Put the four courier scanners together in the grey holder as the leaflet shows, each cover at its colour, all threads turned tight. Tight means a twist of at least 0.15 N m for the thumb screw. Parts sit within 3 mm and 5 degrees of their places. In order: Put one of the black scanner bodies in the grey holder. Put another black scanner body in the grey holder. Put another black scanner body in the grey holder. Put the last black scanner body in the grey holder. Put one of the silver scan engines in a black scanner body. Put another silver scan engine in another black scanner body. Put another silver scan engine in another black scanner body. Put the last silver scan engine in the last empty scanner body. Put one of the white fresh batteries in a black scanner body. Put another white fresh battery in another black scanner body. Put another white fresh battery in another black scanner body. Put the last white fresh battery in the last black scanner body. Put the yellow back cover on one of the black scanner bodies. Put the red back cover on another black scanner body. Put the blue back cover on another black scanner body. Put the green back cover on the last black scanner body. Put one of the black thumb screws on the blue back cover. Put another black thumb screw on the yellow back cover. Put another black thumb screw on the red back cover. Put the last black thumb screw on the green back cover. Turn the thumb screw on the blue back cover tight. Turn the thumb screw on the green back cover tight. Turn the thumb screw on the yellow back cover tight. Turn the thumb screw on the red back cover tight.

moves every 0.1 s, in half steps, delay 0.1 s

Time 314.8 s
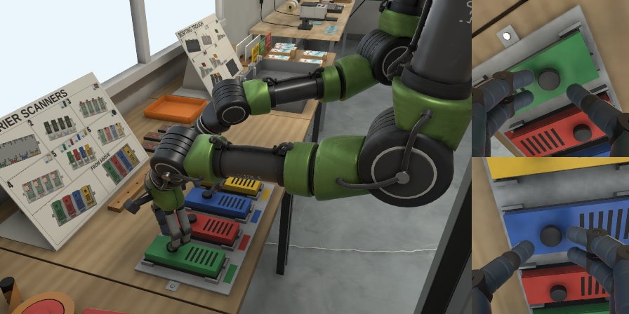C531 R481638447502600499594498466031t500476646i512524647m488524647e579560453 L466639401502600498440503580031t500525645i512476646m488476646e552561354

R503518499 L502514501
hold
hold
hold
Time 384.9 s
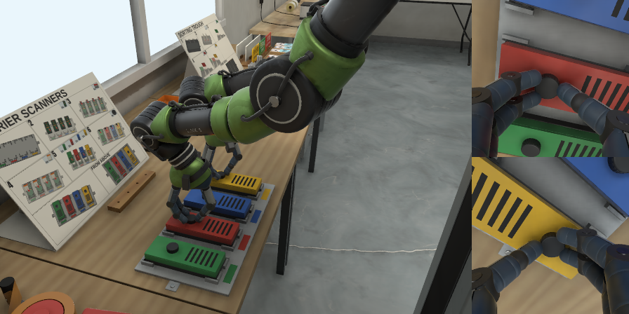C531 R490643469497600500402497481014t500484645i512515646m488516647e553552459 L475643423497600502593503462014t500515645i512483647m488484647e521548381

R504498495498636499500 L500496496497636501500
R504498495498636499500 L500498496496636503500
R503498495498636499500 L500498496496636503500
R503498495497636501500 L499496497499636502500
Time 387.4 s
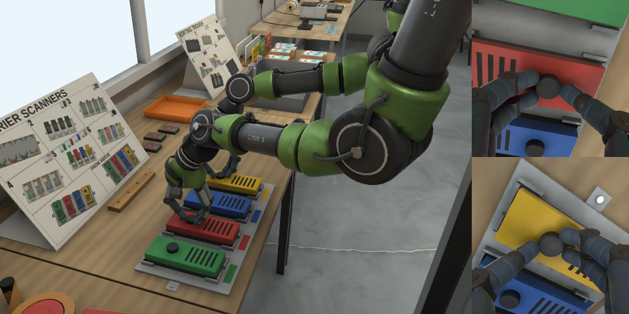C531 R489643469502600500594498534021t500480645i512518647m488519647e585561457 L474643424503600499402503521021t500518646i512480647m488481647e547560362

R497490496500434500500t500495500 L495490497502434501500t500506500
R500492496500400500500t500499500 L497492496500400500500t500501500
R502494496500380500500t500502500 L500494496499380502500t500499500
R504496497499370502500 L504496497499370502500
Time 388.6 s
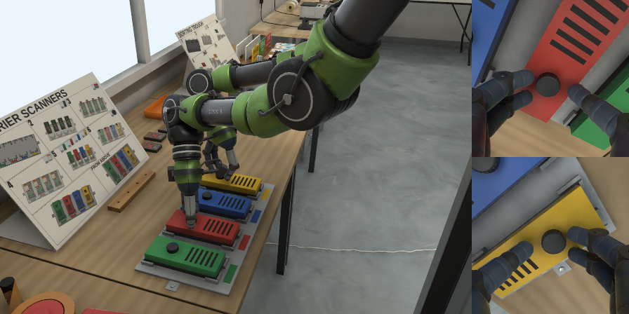C531 R490642468497600501428497569033t500474645i512525647m488525647e558553463 L474642423498600503523503403033t500526646i512476647m488475647e527550382

R503498504501366498500 L505496503501366498500
R503496504503366499500 L505496503501366498500
R503498504502366501500 L505496503501366498500
R503498504502366501500 L504498502503366499500
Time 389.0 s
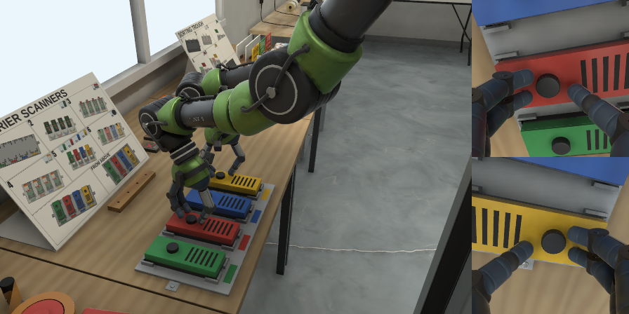C531 R490642469497600498400497492033t500474645i512525647m488525647e554552460 L475642423497600500588503453033t500526646i512476647m488475647e521548381

R501498503502366501500 L504498502503366499500
R499498502502366501500 L501498503502364501500
R497498501502364501500 L501498503502364501500
R497498501501364503500 L498498504502366501500
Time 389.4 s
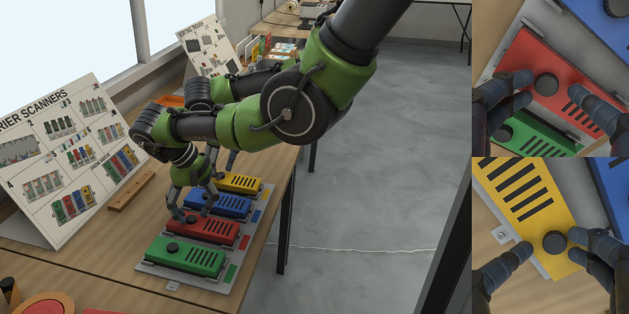C531 R490642470499600496440496420033t500474645i512525647m488525647e561555456 L475642424497600498594503535033t500526646i512476647m488475647e526552373

R497498501501366503500 L498498504504366502500
R495498502500366504500 L496498505503366504500
R494498499500366504500 L496498505503366504500
R496500498500372504500 L496500503503372504500
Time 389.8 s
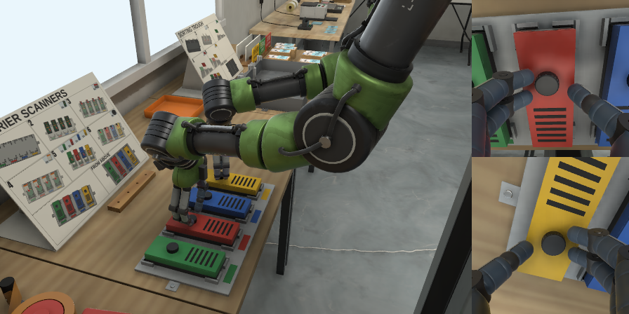C531 R489642470502600496520496402033t500474645i512525647m488525647e574559455 L475642424500600496536504593033t500526646i512476647m488475647e537557365

R497500496500386504500 L496502498503384504500
R500504496500416504500 L497506496503416504500
R502508496500448504500 L500508496501448503500
R502508496498474504500 L501506498501474503500
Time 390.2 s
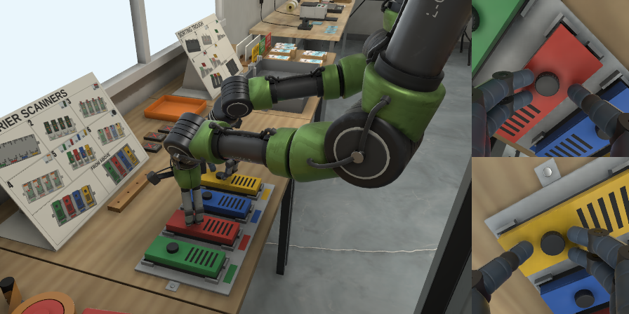C531 R489642470504600498582496443033t500474645i512525647m488525647e584560456 L474643424502600497462503592033t500526646i512476647m488475647e546560360

hold
hold
hold
Rt500503500i500496500m500495499 Lt500496500i500504500m500504500
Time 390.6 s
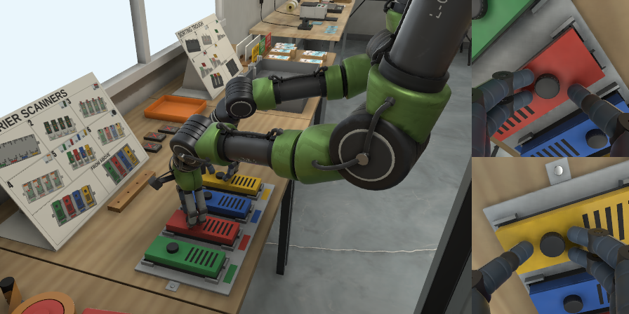C531 R489643469503600498586497450033t500475645i512525647m488525647e585561456 L474643424502600498455503589033t500526646i512476647m488475647e546560360

Rt500504500i500495500m500494499 Lt500495500i500505500m500505500
Rt500504500i500495500m500494500 Lt500495500i500505500m500505500
Rt500504500i500495500m500495500 Lt500495500i500505500m500505500
Rt500504500i500495500m500495500 Lt500495500i500505500m500505500
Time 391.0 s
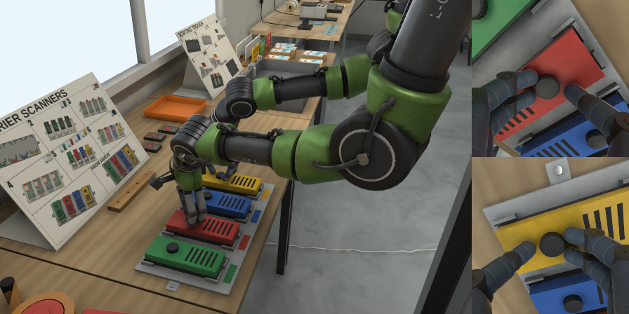C531 R489643469502600498586497449026t500478645i512520647m488520646e585561456 L474643424501600498455503589024t500521646i512480647m488480647e546560360

Rt500504500i500495500m500495500 Lt500495500i500505500m500505500
Rt500504500i500495500m500499500 Lt500495500i500500499m500505500
Rt500504501i500495500 Lt500496499i500504499m500504499
Rt500504498i500496498m500495498 Lt500487494i500512496m500510496
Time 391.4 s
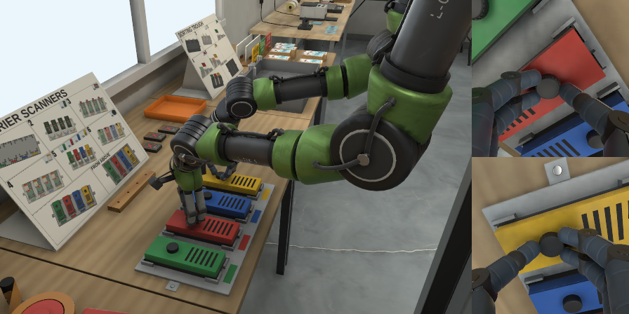C531 R489643469502600498586497449018t500482646i512516647m488517647e585561456 L474643424501600498455503589017t500517646i512482647m488483647e546560360

Rt500513494i500489495m500487495 Lt500482491i500516494m500514493
Rt500521489i500482492m500480492 Lm500514494
Rt500522489i500481492m500480492 Li500515495m500514495
R502498501500506500500 L501498498500508500500t500484493m500514495
R501498503500540500500 L502498501500540500500i500515494
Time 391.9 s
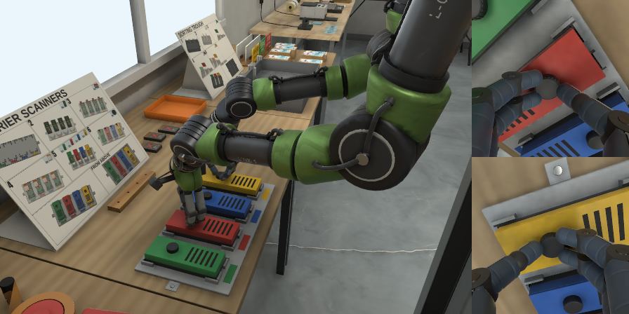C531 R489643469503600498586497449013t500484644i512514646m488515646e585561456 L474643424501600497455503589013t500515644i512484647m488485646e546560360

R498498504501580498500 L502498505500580500500
R500498504501612498500 L505498504500612500500
R503498504503626499500 L505498503500626500500t500483492i500516494m500515494
R505498503503634499500 L505498498501632498500t500481491i500518493m500517493
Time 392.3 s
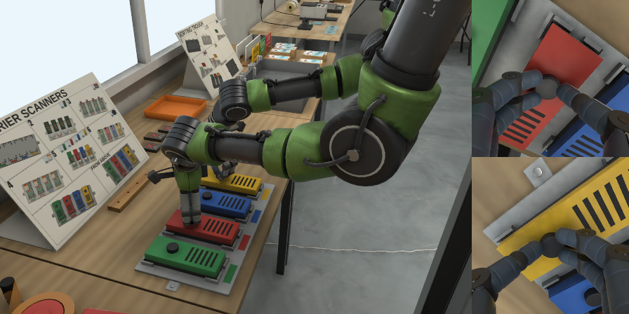C531 R489643470502600496559496419013t500484644i512514646m488515646e580560455 L474643424500600496494504600013t500515645i512484647m488485646e542559362

R506498501503636499500 L506498496501636498500t500478489i500520492m500519492
R508498502503636499500 L506498496501636498500i500521491m500520491
R509498500501636498500 L506498496499636497500
R509498500499636497500 L506498496499636497500m500519492
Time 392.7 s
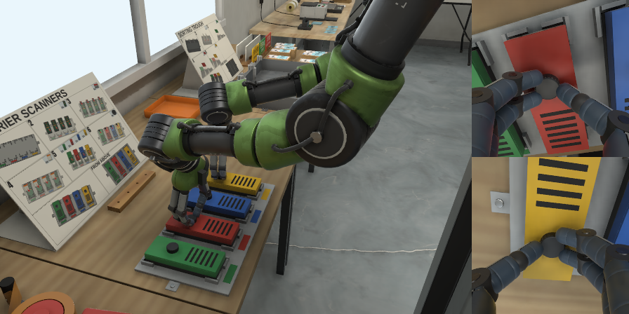C531 R489643470498600497469496405013t500485644i512514646m488515646e565556455 L475643424497600498578504563013t500514644i512484646m488485646e528554371

R507498499500636496500 L504498495499636497500
R507498499500634496500i500482492m500480491 L504498495498636499500
R506498496499634497500 L502498496496636498500
R506498496499636497500 L502498496496636500500
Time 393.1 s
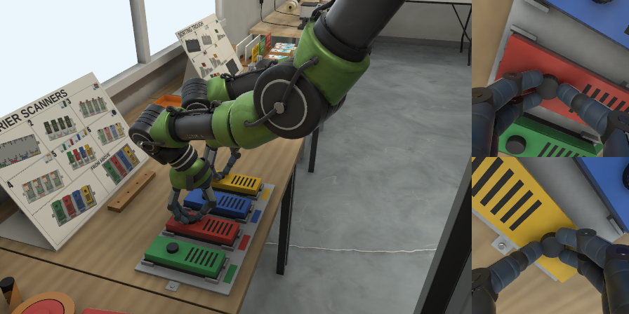C531 R490643469497600499413497452013t500485644i512514646m488515646e556553457 L475643423497600501600503494013t500514644i512484646m488485646e522550377

R504498495496636498500 L502498496497636501500
R504498495496636498500 L500498496497636501500
R504498495498636499500 L500498496497636501500
R504498495498636499500 L500498496497636501500
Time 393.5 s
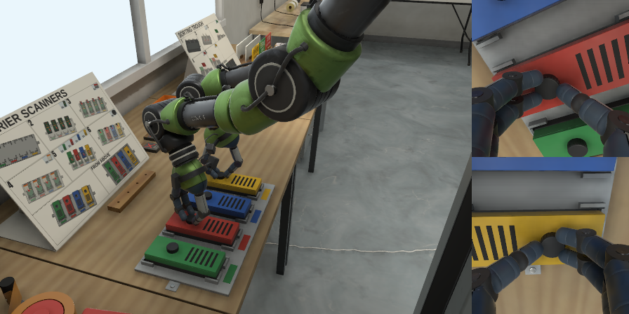C531 R490643469497600501406497534013t500485644i512514646m488515646e553552461 L474643423499600503561503421013t500514644i512484646m488485646e522547383

R503498495497636501500 L500496496497636501500
R503498495497636501500 L499496497499636502500
R501498494497638501500 L498496499498636504500
R500498496497638501500 L498498499500636504500
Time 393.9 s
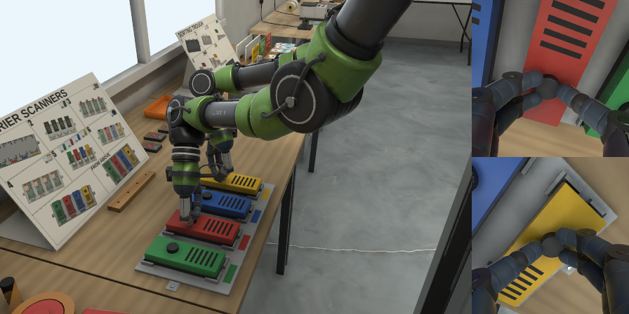C531 R489643469500600504473496596013t500485644i512514646m488515646e565556463 L474643423503600503470504405013t500514644i512484646m488485646e533553378

R500498496497638501500 L497498501500636504500
R497498496499636502500 L497498501501638503500
R497498496499634502500 L496498503501636503500
R500498500500628504500 L501500503501628503500
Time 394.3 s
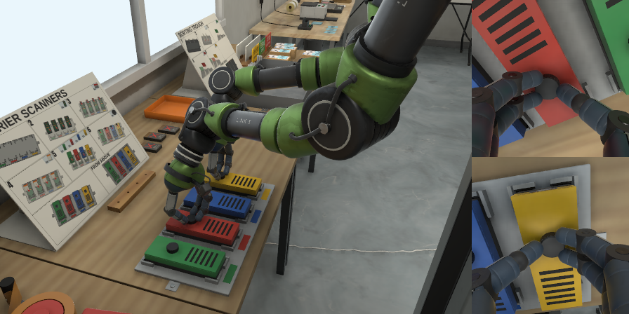C531 R489643469504600503555496583013t500484644i512514646m488515646e577559460 L473643423504600500409504459013t500515644i512484646m488485646e542558368

R502500501500614504500 L504500502503612504500
R502500501500576504500 L504500500503574504500
L503500499503536504500
hold
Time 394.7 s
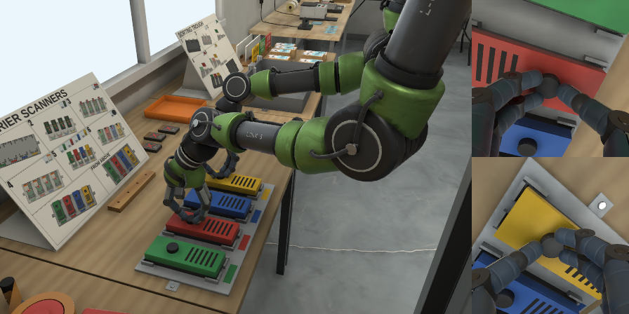C531 R489643469504600501592496539013t500484644i512512646m488515646e583560458 L473643424503600499401504516012t500515644i512484647m488487646e546559363

hold
Rt500520491m500478490
Rt500515494i500488495m500483494 Lt500483492i500517493m500513494
Rt500505498i500496498m500494498 L502500496500504500500t500494498i500506498m500504498
Rt500499500i500501500m500501500 Lt500501500i500499500m500499500
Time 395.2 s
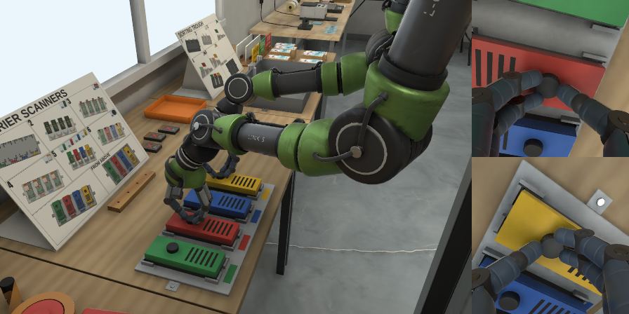C531 R489643469503600501593497535013t500484644i512512646m488515646e584560457 L473643424502600499402503520012t500514644i512483647m488487646e547560362

Rt500498500i500502500m500502500 Lt500502500i500498500m500498500
Rt500497500i500504500m500503500 L504500497500500500500t500503500i500498500m500496500
Rt500497500i500505500m500504500 L502500496500500500500t500504500i500497500m500495500
Rt500486501i500518500m500514500 Lt500513500i500489499m500485500
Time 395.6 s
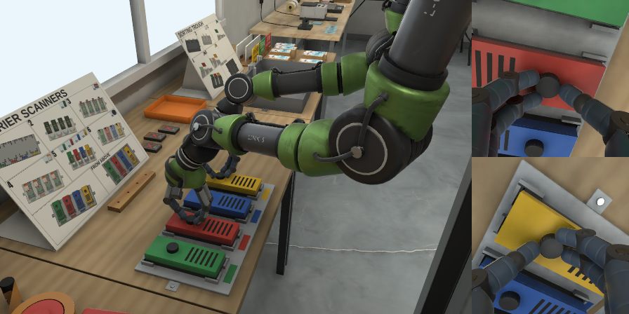C531 R489643469503600500594497535019t500481644i512515646m488518646e584560457 L474643424503600499402503521019t500518645i512481647m488484646e547560362

Rt500475501i500528500m500525500 L501500498t500525500i500481499m500478500
Rt500472500i500520500m500523499 Lt500527500i500484500
R503498499t500477499i500509500m500510499 L502498501t500522499m500490500
R502496501t500485499m500501500 L502494501t500514499
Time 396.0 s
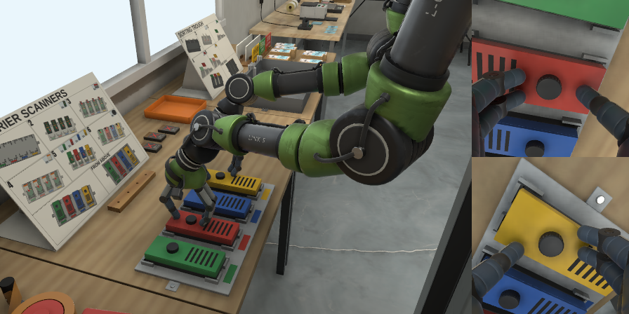C531 R489643469503600500594497535060t500461645i512537646m488538647e584560457 L474643423502600499402503521056t500538645i512465646m488466646e547560362

R500480500t500496500m500497500 L500480500t500504500i500499500
R502462501t500509501 L502462496t500493501
R513432511t500512501 L502434481500492500500t500489501
R527410526t500510501 L506410463500480500500t500491501
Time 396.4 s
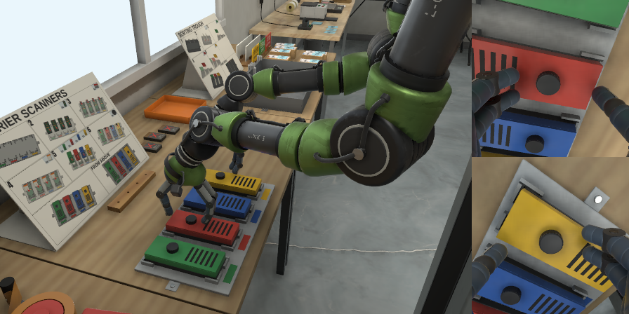C531 R489640469503600500594497535071t500450644i512538646m488539646e585561457 L473641424503600499402503521069t500548644i512462647m488463646e548560361

R543402545 L507402439500468500500
R553412556 L508412422498460499500
R553434556t500501500 L508434422498460499500
R544456548 L507456435497464501500
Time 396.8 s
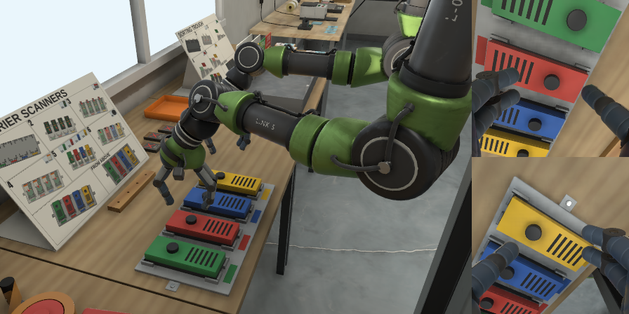C531 R497623477502600500594498535061t500460645i512538646m488538646e594561455 L475623412503600500400503501060t500540645i512462647m488463646e555561353

R529478532 L503476457497476501500
R516490519 L501490474498486499500
hold
hold
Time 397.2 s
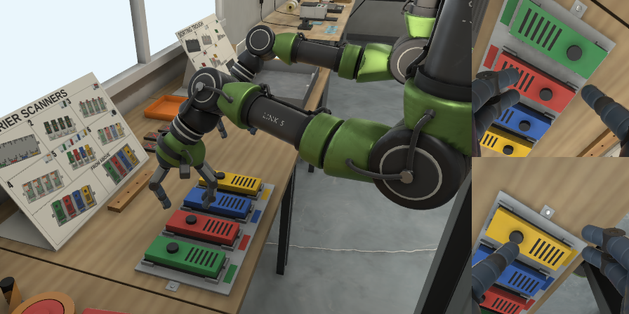C531 R501619483502600500594498535061t500460645i512538646m488538646e596561454 L475618405502600500401502487060t500539645i512462647m488463646e557561352

hold
R503498499
hold
hold
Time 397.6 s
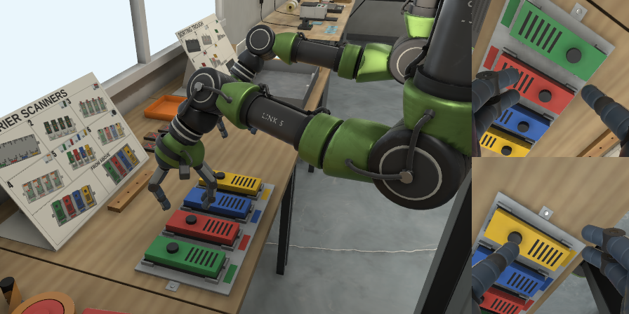C531 R502619483503600500594497535061t500460645i512538646m488538646e596561454 L475619405503600499401503487060t500539645i512462647m488463646e557561352

hold
hold
hold
hold
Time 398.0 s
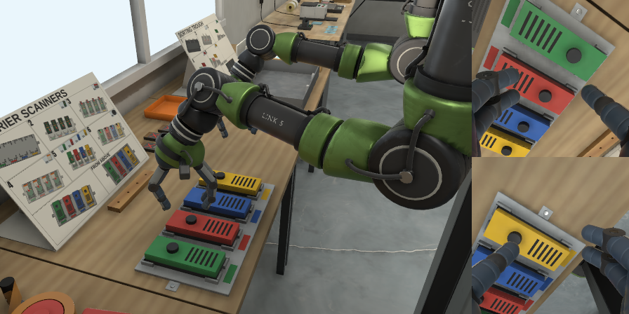C531 R502619483503600500594497535061t500460645i512538646m488538646e596561454 L475619405503600499401503487060t500539645i512462647m488463646e557561352

done
